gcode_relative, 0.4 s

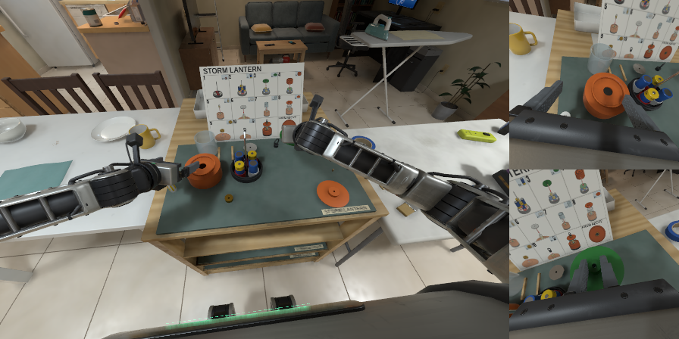R 552 -191 966, 81 -12 -57, -14 -99 1, 23. L 484 191 932, 79 -21 -58, -26 -97 1, 110. Base. Head -6 51. Camera 116 -8 1327, 63 -7 -78, -11 -99 0

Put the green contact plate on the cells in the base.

T1 G91 G1 X-10.4 Y70.0 Z55.9 A-0.1 B0.0 C3.4 S13.0
